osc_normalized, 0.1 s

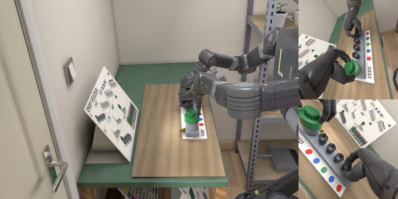R 427 -261 82, 0 0 -100, 96 29 0, 23, tips 15 27 124, 24 63 126, 6 65 125, -10 43 56, -22 42 51. L 433 -57 127, -1 1 -100, -46 89 1, 50, tips 15 -14 124, 24 -80 126, 7 -80 125, -10 -40 65, -22 -40 59. Base. Camera 565 1095 843, 4 -87 -49, -100 -1 -7

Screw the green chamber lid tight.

[0.000, 0.000, 0.000, 0.000, 0.000, 0.000, 0.84, 0.000, 0.000, 0.000, 0.000, 0.000, 0.000, 0.000, 0.000, 0.000, 0.000, 0.000, 0.000, 0.000, 0.000, 0.000, 0.004, -0.002, 0.003, -0.001, -0.002, 0.257, -0.04, 0.000, 0.000, 0.000, 0.000, 0.000, 0.000, 0.000, 0.000, 0.000, 0.000, 0.000, 0.000, 0.000, 0.000, 0.000, 0.000, 0.000, 0.000]
